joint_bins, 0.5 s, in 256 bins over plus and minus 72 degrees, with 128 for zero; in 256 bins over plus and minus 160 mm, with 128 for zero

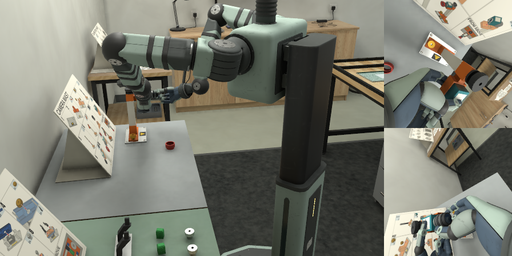R joints 104 1 38 111 23 70 114, 534 21 184, 71 70 5, 53 -49 -70, 20, tips 13 16 104, 12 62 105, 5 36 62, -8 34 55. L joints 103 36 41 106 -4 13 98, 567 59 181, 65 -76 0, -3 -2 100, 33, tips 12 -14 104, 20 -59 106, 5 -59 105, -8 -37 47. Torso joints 822. Base. Camera -513 1085 710, 57 -71 -42, -79 -62 -3

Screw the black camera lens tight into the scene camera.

128 128 128 128 128 128 128 36 127 130 128 128 120 128 128 128 128 128 128 128 128 128 128 128 128 128 128 57 128 128 128 128 128 128 128 128 128 128 128 128 128 128 128 128
